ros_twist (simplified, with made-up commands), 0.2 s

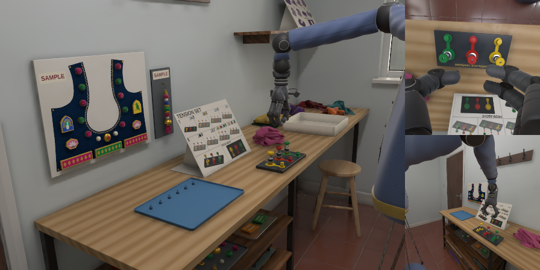R 724 -549 186, 0 0 -100, -3 100 0, 40, tips 0 -32 159, 15 31 160, -15 31 160. Camera 3 915 581, 61 -75 -26, -78 -62 -4

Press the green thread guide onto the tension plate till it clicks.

finished: true
